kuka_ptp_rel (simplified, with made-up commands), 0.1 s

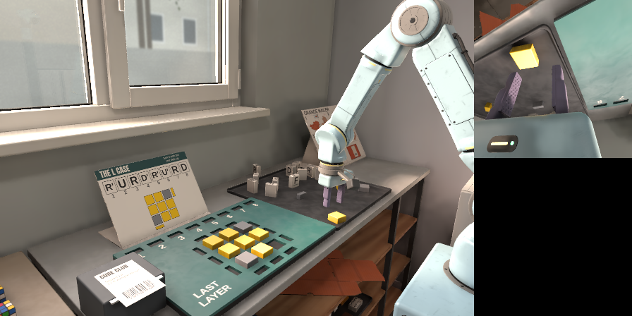R joints -1 25 -4 128 -4 31 -2, 446 -12 77, 0 1 -100, 21 98 1, 48. Torso joints 428. Camera 40 817 445, 65 -71 -26, -73 -68 1

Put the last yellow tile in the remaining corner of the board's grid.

PTP_REL {A1 1.35, A2 0.99, A3 0.13, A4 0.42, A5 0.81, A6 -1.94, A7 -0.60}
